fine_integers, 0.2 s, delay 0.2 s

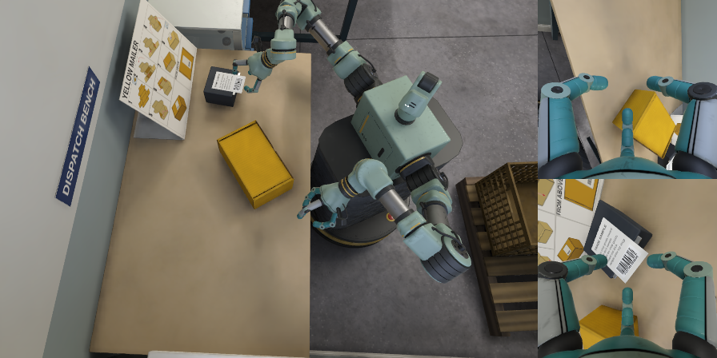R 422 -412 112, 48 -34 -81, -66 47 -59, 62, tips 0 -39 141, 34 19 141, -33 20 140. L 455 160 171, 72 1 -69, 69 1 72, 60, tips 0 38 140, 33 -19 140, -33 -19 140. Base. Camera 695 379 1278, -15 -31 -94, -91 41 1
42233,-41194,11190,-12616,24428,-7923,6169,0,-3904,14096,3371,1912,14065,-3342,1958,14029,45452,16036,17117,17393,17589,7447,5989,0,3799,13973,3276,-1922,13958,-3290,-1875,13989,0,0,0

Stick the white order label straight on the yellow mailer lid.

42886,-41185,8078,-12617,24424,-7892,4949,0,-3305,13396,2761,1598,13299,-2728,1561,13313,45466,15999,17120,17398,17586,7455,6024,0,3756,13955,3268,-1911,14014,-3292,-1867,13996,-4,7,-2
